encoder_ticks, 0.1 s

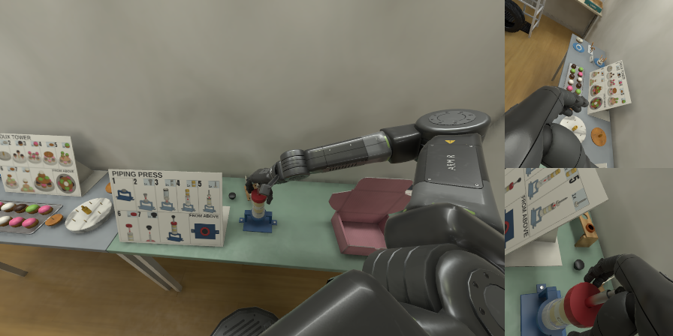R joints 110 69 -130 127 51 -43 56, 400 -249 191, 0 -1 -100, 94 34 -1, 68, tips 15 5 124, 24 88 125, 7 89 125, -10 40 66, -22 39 59. L joints -6 135 23 123 -110 55 -8, 493 301 544, 83 -37 -43, -29 -93 23, 96, tips 15 12 123, 21 -106 124, 4 -106 125, -13 -107 122, -28 -104 102. Torso joints 382. Base. Head -28 42. Camera 64 -40 681, 66 -35 -67, -47 -88 0
3303,2830,571,3495,2628,1555,2680,68,15,5,124,24,88,125,7,89,125,-10,40,66,-22,39,59,1975,3579,2307,3444,797,2670,1953,96,15,12,123,21,-106,124,4,-106,125,-13,-107,122,-28,-104,102,382,0,0,2048,1729,2525

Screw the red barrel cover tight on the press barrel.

3355,2835,508,3435,2850,1690,2315,68,15,5,124,24,88,125,7,89,125,-10,40,66,-21,40,59,1973,3578,2306,3447,791,2669,1958,96,15,12,123,21,-106,124,4,-106,125,-13,-107,122,-28,-104,102,384,0,0,2048,1729,2525
